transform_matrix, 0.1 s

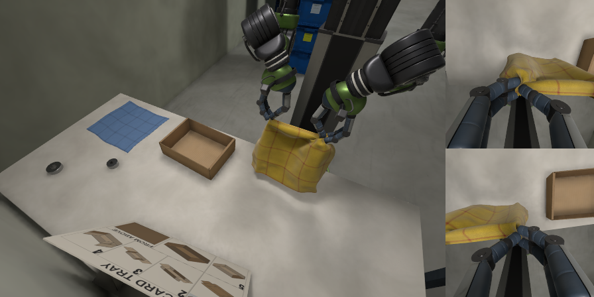R 485 -82 289, 7 0 -100, 2 -100 0, 0, tips 0 -7 146, 12 5 147, -12 4 147. L 485 83 287, 7 0 -100, 2 -100 0, 0, tips 0 6 143, 12 -8 145, -12 -8 145. Base. Camera 968 72 693, -54 -37 -76, -55 83 -2
right matrix: 0.997 0.023 0.074 0.485 0.023 -1.000 0.002 -0.082 0.074 0.000 -0.997 0.289; gripper: 0.000; thumb: 0.000 -0.007 0.146; index: 0.012 0.005 0.147; middle: -0.012 0.004 0.147
left matrix: 0.997 0.022 0.071 0.485 0.022 -1.000 0.003 0.083 0.071 -0.001 -0.997 0.287; gripper: 0.000; thumb: 0.000 0.006 0.143; index: 0.012 -0.008 0.145; middle: -0.012 -0.008 0.145
base: 0.000 0.000 0.000

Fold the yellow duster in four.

right matrix: 0.997 0.022 0.073 0.485 0.022 -1.000 0.002 -0.084 0.073 0.000 -0.997 0.288; thumb: 0.000 0.008 0.138; index: 0.012 -0.007 0.142; middle: -0.012 -0.007 0.142
left matrix: 0.997 0.021 0.072 0.485 0.021 -1.000 0.006 0.082 0.072 -0.005 -0.997 0.287; thumb: 0.000 -0.001 0.140; index: 0.012 -0.002 0.143; middle: -0.012 -0.002 0.143
